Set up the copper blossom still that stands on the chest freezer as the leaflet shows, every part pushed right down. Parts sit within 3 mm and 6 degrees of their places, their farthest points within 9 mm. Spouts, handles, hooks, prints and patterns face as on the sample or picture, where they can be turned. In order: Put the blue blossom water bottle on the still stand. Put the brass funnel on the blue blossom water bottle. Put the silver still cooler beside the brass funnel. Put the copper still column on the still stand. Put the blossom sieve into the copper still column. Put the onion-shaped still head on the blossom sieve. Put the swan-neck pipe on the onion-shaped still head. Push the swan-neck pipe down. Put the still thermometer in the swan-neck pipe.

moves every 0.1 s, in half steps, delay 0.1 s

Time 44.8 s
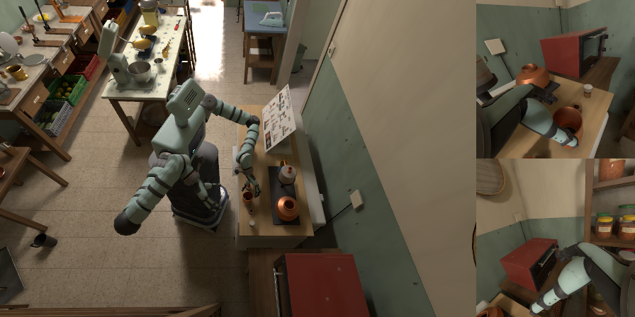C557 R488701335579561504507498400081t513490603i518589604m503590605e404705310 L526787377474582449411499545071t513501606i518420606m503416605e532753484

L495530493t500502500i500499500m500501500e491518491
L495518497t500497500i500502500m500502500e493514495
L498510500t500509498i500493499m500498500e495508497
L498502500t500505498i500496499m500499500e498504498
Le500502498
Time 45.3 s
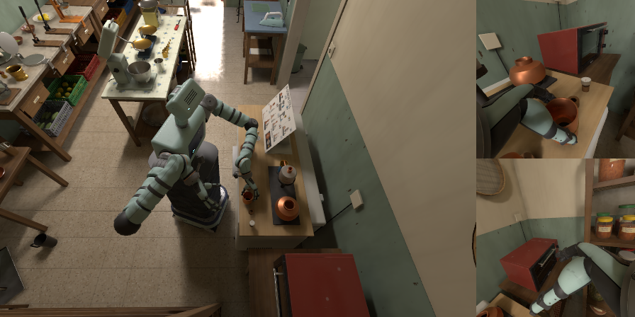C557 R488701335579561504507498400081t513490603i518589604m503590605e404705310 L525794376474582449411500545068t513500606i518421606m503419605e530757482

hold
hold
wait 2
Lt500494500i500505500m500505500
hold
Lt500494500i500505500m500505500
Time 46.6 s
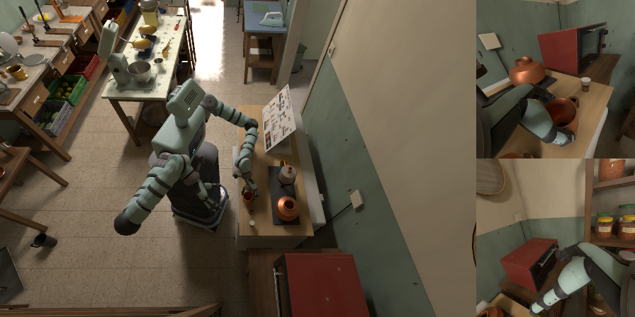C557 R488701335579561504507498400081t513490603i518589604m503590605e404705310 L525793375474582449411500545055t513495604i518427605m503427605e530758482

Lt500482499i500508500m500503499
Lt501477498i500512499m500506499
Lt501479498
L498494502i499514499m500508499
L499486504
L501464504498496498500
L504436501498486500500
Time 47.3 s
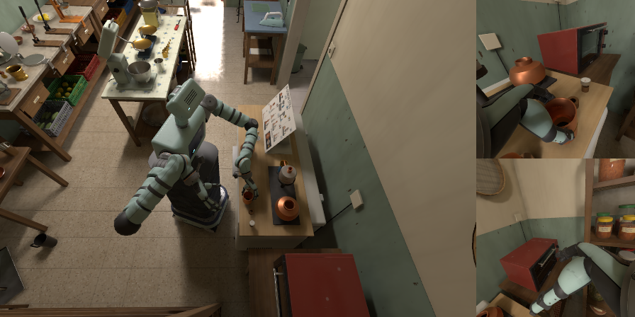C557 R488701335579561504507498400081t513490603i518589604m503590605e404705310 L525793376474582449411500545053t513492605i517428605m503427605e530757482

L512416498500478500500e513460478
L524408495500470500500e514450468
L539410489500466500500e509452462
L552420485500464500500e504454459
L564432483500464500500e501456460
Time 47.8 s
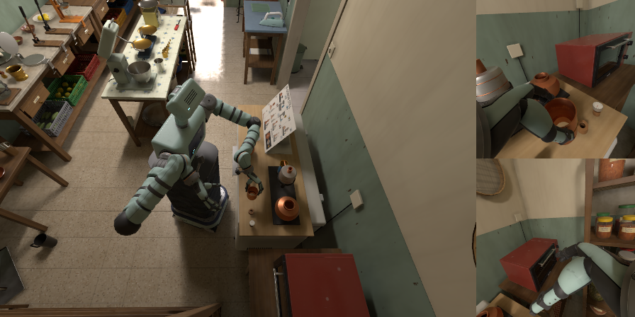C557 R488701335579561504507498400081t513490603i518589604m503590605e404705310 L532772374486582444403500524053t513493605i517428605m503427605e533747476

L574444480500464500500e496460458
L582454479500466498500e494464456
L588462476500472498500e490468457
L591474473498480500500e489472461
L595484475
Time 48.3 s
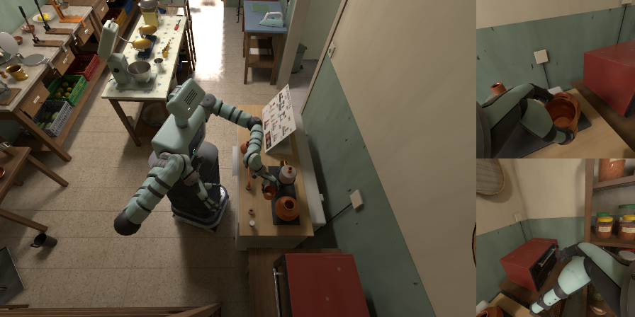C557 R488701335579561504507498400081t513490603i518589604m503590605e404705310 L553758367504582443400499493053t513493605i517428605m503427605e532736464

L596496477500498498500
L592508477
L572518482
L541524490
L518518498
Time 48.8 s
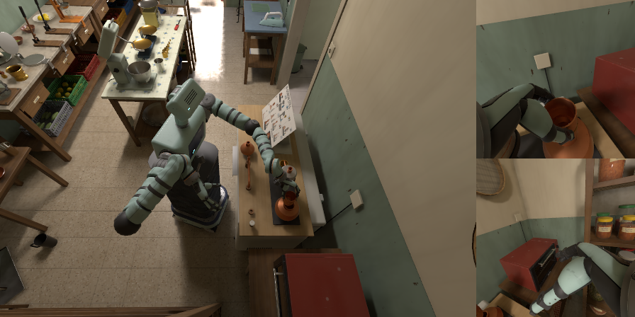C557 R489701335579561504507498400081t513490603i518589604m503590605e404704310 L578759360505582443401499488053t513493605i517428605m503428605e528731453

L506506503
hold
hold
hold
L498498502
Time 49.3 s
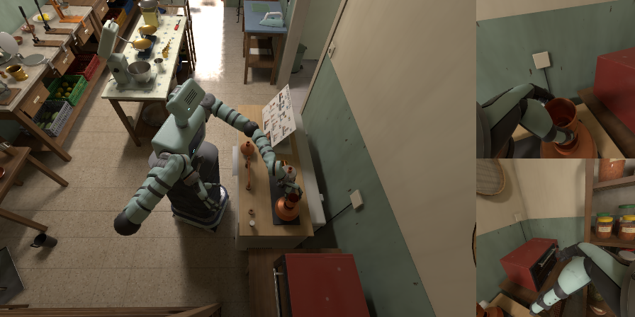C557 R488701335579561504507498400081t513490603i518589604m503590605e404704310 L581761360506582443401500488053t513493605i517428605m503428605e527732452

L498502502
L498506502
L498506500
L498506502502500500500
L499506504
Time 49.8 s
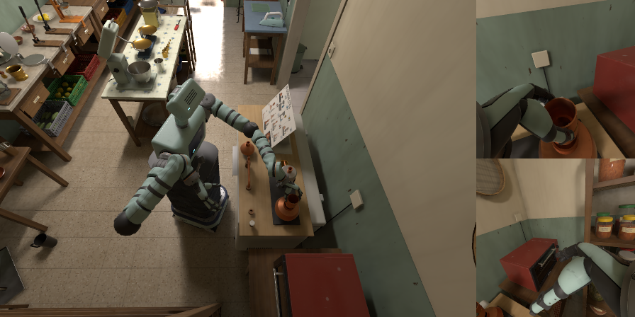C557 R488701335579561504507498400081t513490603i518589604m503590605e404704310 L581763359506582443401499489053t513493605i517428605m503428605e526733451

L498506502
L498506502
L497506505
L497508505
L499510504
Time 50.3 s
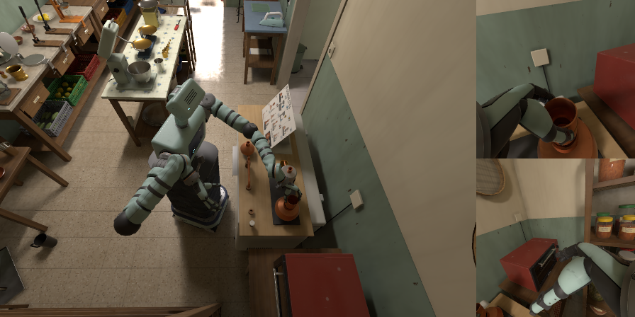C557 R488701335579561504507498400081t513490603i518589604m503590605e404704310 L581766359506583444401500489053t513493605i517428605m503428605e525734450

L499496504
L500494502
hold
hold
Lt499479497i500513499
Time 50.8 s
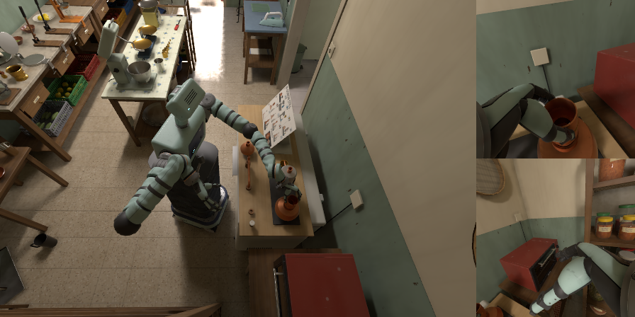C557 R489701335579561504507498400081t513490603i518589604m503590605e404704310 L581766359506583444401500489052t514493605i517428605m503428605e525734450

hold
Lt499478497i500514499
L499498504t500468493i500521498m501510499
L499502504500500498500t500466492i500522497m501511499
L499506504t500465491m501512498
L499510504i499523496
L501514504
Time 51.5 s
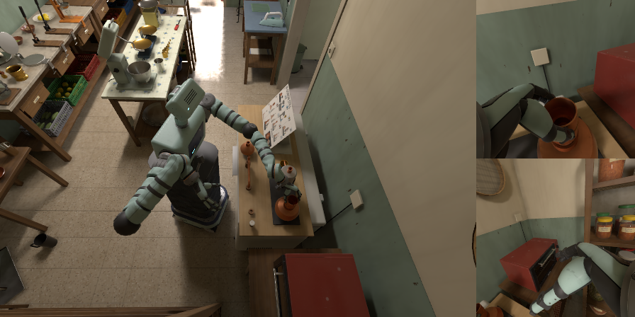C557 R488701335579561504507498400081t513490603i518589604m503590605e404704310 L581766359507582444401500488051t514492605i518428605m503428605e525734450

L501516504
L501516504
L501516504
L499516504
L499516504
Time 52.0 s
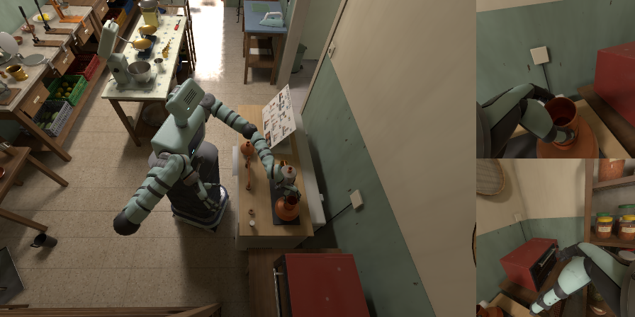C557 R488701335579561504507498400081t513490603i518589604m503590605e404704310 L580769359507582444401500489051t514492604i518429605m504428605e525736450

L501518504
L500520502
L500498502500500500500t500466492
hold
hold
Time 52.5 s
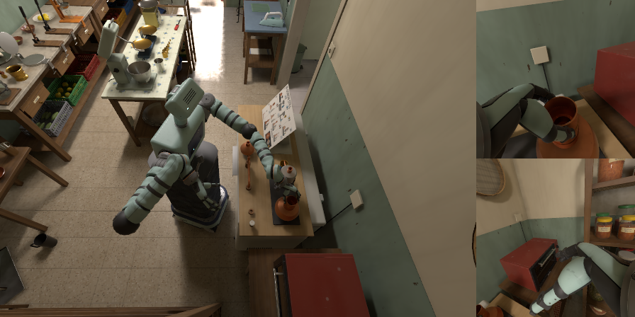C557 R488701336579561504507498400081t513490603i518589604m503590605e404704310 L580769359507582443401501489051t515492604i518428605m504428605e525736451

hold
hold
hold
L501500504500500502500t501467492i499521497m500511498
Lt500484498i500510499m500505499
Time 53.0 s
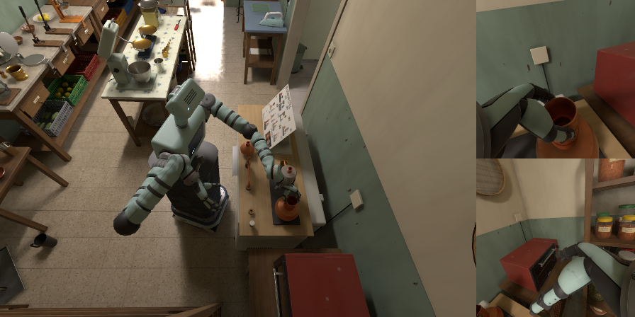C557 R488701335579561504507498400081t513490603i518589604m503590605e404704310 L580769359507582443401501489051t515492604i518428605m504428605e525736451

Lt500501500i500499500m500500501
L499498504m500499500
L498496502t500501500i500498500m500498500
Lt500501500i500498500m500498500
L497492505t500502500i500497500m500496500
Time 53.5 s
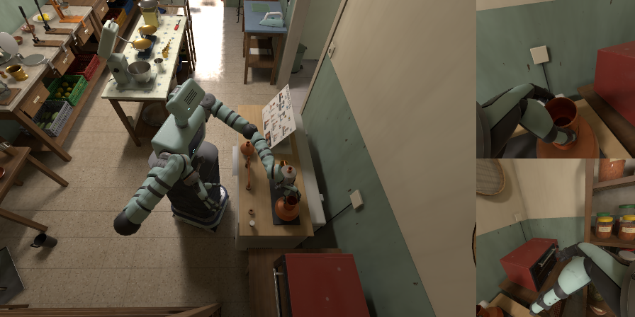C557 R488701335579561504507498400081t513490603i518589604m503590605e404704310 L581769359506582444401500489056t515495604i518427605m503427605e525736451

L497484506t499509499i500492500m500491500
L497474510t498510500i500491500m500490500
L498456518t498507500i500494500m500493500
L497438525t499502500m500499500
L496418527m500501500
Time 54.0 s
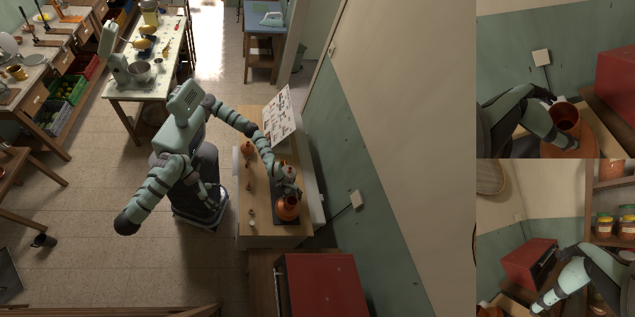C557 R488701335579561504507498400081t513490603i518589604m503590605e404704310 L581764361507582444401500489076t513505604i518417605m503417605e527734453

L494406529t500499500
L490406542e521460534
L486410558500498500500
L484420573
L481432581
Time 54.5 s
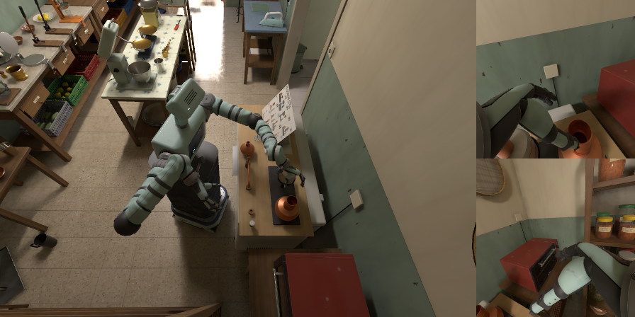C557 R488701335579561504507498400081t513490603i518589604m503590605e404704310 L578740371507582443401500488074t513504604i518417605m503418605e533725463

L480444590
L478452594
L477458598
L475466600
L476474602
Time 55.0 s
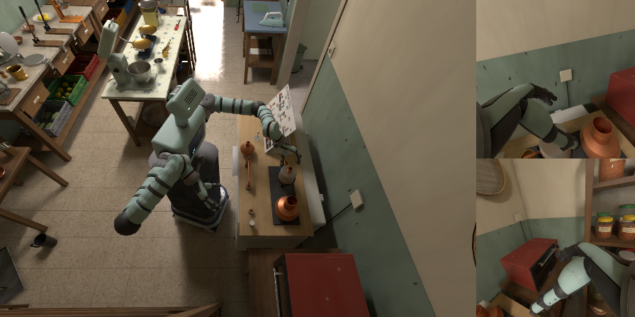C557 R488701335579561504507498400081t513490603i518589604m503590605e404705310 L573725395508582443401501488074t513504604i518417605m503418605e538722484

L476480604
L476486604
L474490604503500504500
L474494604
L474500604
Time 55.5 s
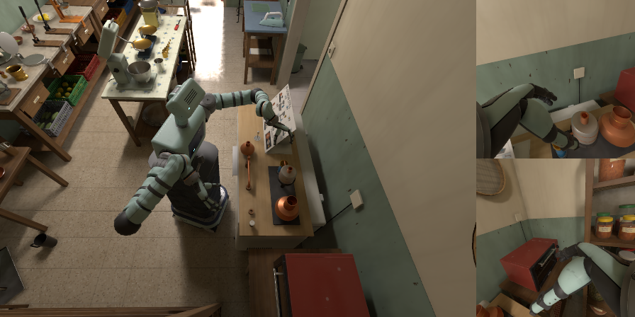C557 R488701335579561504507498400081t513490603i518589604m503590605e404705310 L566720423508582444401501488074t513504604i518417605m503418605e536720511

L474506604500498502500
L476510604
L476516604
L476522602e419502600
L477526596500500502500e409498591
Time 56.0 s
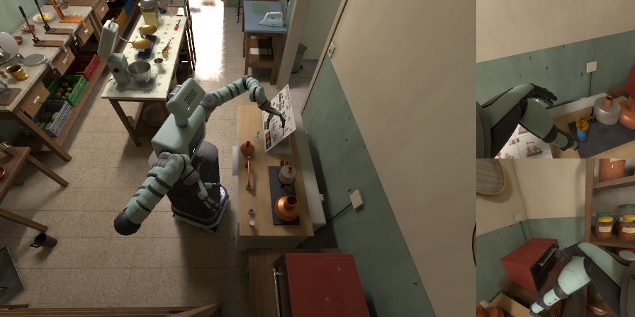C557 R488701336579561504507498400081t513490603i518589604m503590605e404705310 L559723451508582444401500487074t513504604i518417605m503418605e521719539

L478530590e402488580
L479534580e414514564
L478536574e434556545
L480544575
L481552581
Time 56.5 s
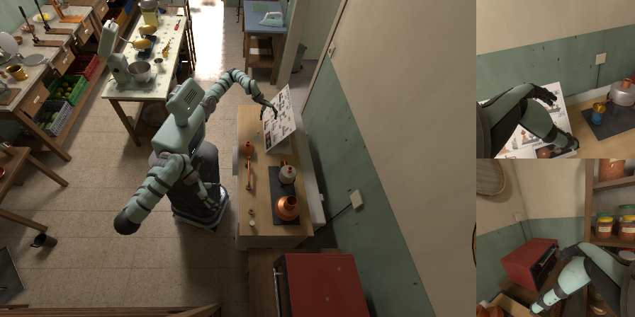C557 R488701336579561504507498400081t513490603i518589604m503590605e404705310 L552732474507582444401500487074t513504604i518417605m503418605e498724559

L481564581500498502500
L480574575
L480582563e424612490
L485590551e426608476
L489594538e429594467
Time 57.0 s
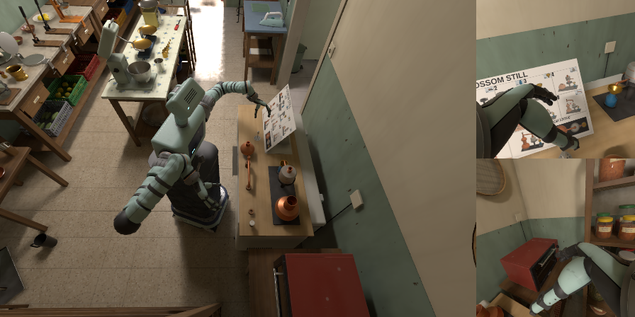C557 R488701336579561504507498400081t513490603i518589604m503590605e404705310 L547750494507582443401499487074t513504604i518417605m503418605e478755562

L491594525e436582462
L494584515e448568461
L495558507
L496534503
L498514500
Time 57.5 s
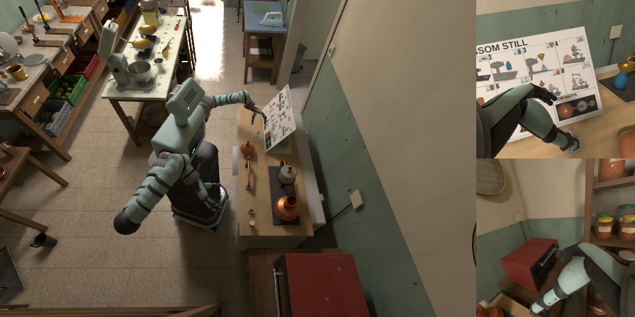C557 R488701336579561504507498400081t513490603i518589604m503590605e404704310 L545773501507582443401499486074t513504604i518417605m503418605e462776552

hold
hold
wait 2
L500496498
hold
hold
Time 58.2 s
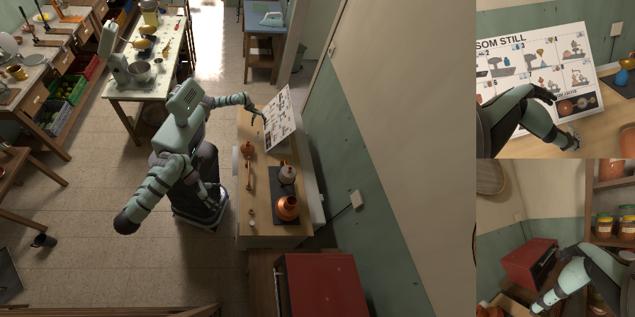C557 R488701336579561504507498400081t513490603i518589604m503590605e404704310 L545776501507582444401499486074t513504604i518417605m503418605e462777551

L499510496t500497500i499502500m500502500
L501524492t500492500i499508500m500507500
L500538488500500498500t499487500i500513500m500512500
L502546486t499487500i500512500m500512500
L502542488t500487500i500512500m500512500e485536464
